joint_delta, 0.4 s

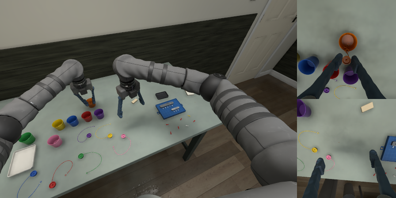R joints 76 14 -78 87 116 -120 82, 534 0 137, 0 0 -100, 48 -88 0, 124. L joints 67 27 -63 63 97 -110 82, 679 247 77, 8 2 -100, 29 -96 0, 23. Camera 99 -14 648, 68 -12 -72, -17 -98 0

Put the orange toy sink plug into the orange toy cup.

L536473508431512481470496
